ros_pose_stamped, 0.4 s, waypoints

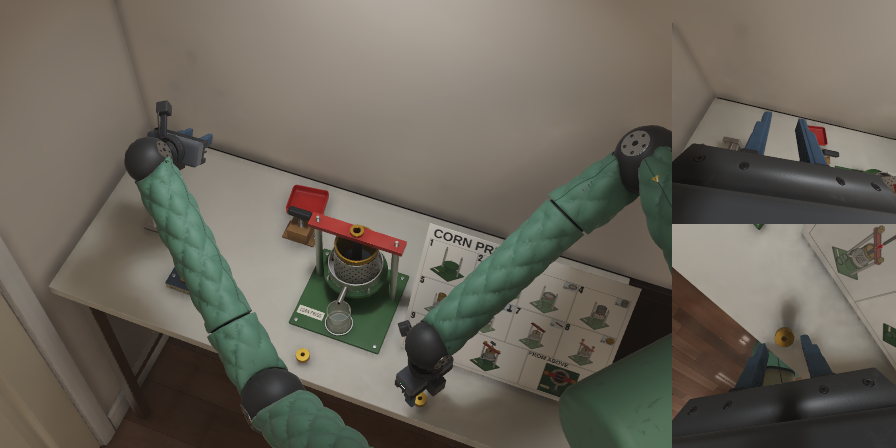R 507 86 869, 0 0 -100, 42 -91 0, 46. L 1053 428 1136, 68 -46 -57, -55 -83 1, 34. Base. Camera -145 404 2482, 56 -12 -82, -23 -97 -1
right_pose: {position: {x: 0.5074, y: 0.0863, z: 0.8693}, orientation: {x: 0.976, y: 0.216, z: -0.002, w: 0.000}}
right_gripper: {position: 0.0460}
left_pose: {position: {x: 1.0526, y: 0.4277, z: 1.1356}, orientation: {x: 0.849, y: -0.253, z: 0.443, w: 0.137}}
left_gripper: {position: 0.0343}
base: {forward: 0.0000, left: 0.0000, turn_left: 0.000}

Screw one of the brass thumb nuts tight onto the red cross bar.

right_pose: {position: {x: 0.5075, y: 0.0858, z: 0.8398}, orientation: {x: 0.976, y: 0.217, z: -0.001, w: 0.000}}
left_pose: {position: {x: 1.0529, y: 0.4272, z: 1.1357}, orientation: {x: 0.849, y: -0.253, z: 0.442, w: 0.137}}
base: {forward: 0.0000, left: 0.0001, turn_left: 0.000}
